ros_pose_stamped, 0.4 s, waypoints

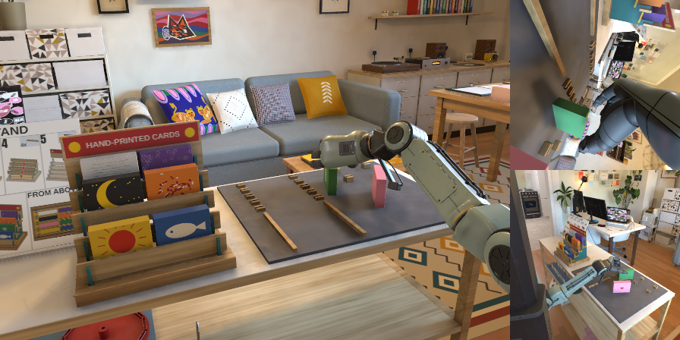R 336 -572 104, 3 -91 -41, 100 4 -1, 56, tips 19 8 151, 26 107 153, 6 58 122, -13 48 79. Base. Camera 463 467 469, 8 -93 -35, -100 -7 -4
pose: {position: {x: 0.3359, y: -0.5717, z: 0.1044}, orientation: {x: 0.579, y: 0.608, z: -0.379, w: 0.388}}
gripper: {position: 0.0558}
thumb: {thumb_x: 0.0192, thumb_y: 0.0075, thumb_z: 0.1509}
index: {index_x: 0.0263, index_y: 0.1070, index_z: 0.1526}
middle: {middle_x: 0.0065, middle_y: 0.0579, middle_z: 0.1221}
ring: {ring_x: -0.0134, ring_y: 0.0485, ring_z: 0.0792}
base: {forward: 0.0000, left: 0.0000, turn_left: 0.000}

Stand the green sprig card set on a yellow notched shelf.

gripper: {position: 0.0826}
thumb: {thumb_x: 0.0192, thumb_y: -0.0135, thumb_z: 0.1479}
index: {index_x: 0.0192, index_y: 0.1250, index_z: 0.1486}
middle: {middle_x: 0.0081, middle_y: 0.0524, middle_z: 0.0906}
ring: {ring_x: -0.0135, ring_y: 0.0485, ring_z: 0.0794}
base: {forward: -0.0002, left: 0.0000, turn_left: -0.001}
